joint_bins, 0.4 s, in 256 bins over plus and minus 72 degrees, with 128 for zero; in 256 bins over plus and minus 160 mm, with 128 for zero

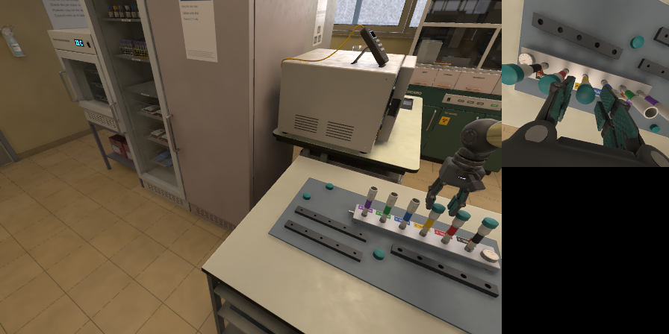R joints 143 47 15 96 -55 -61 39, 739 -499 176, 1 0 -100, 38 93 0, 46. Torso joints 655. Base. Camera 139 10 672, 82 11 -56, 13 -99 0

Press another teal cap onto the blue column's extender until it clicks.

137 125 128 136 130 125 140 114 128 128 128 128
